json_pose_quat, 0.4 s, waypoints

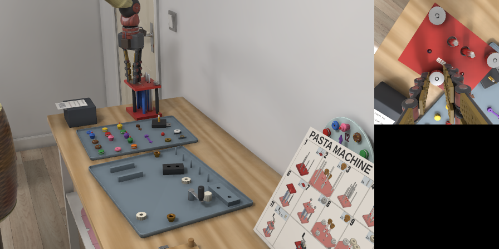R 754 170 162, 0 0 -100, 46 -89 -1, 22. Base. Camera -209 -1566 745, 54 76 -37, 81 -58 -1
{"arm": {"position": [0.754, 0.170, 0.162], "rotation": [0.003, -0.972, -0.236, 0.001], "gripper": 0.022}, "base": [0.000, 0.000, 0.000]}

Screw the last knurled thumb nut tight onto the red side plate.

{"arm": {"position": [0.753, 0.170, 0.165], "rotation": [0.002, -0.972, -0.237, 0.001], "gripper": 0.033}}
